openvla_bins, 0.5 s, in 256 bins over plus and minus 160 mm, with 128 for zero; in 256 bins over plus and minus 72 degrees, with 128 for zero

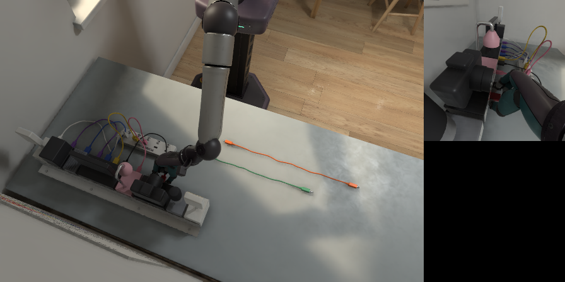R -169 135 1004, -26 76 59, -88 -44 19, 7, tips 12 32 123, 16 65 126, 7 45 62, -10 43 56, -22 42 51. Base. Camera 1797, -1 -43 -90

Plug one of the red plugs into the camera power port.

129 115 116 126 125 119 27 128 129 128 127 129 128 128 128 128 128 128 128 128 128 128 128 128 128
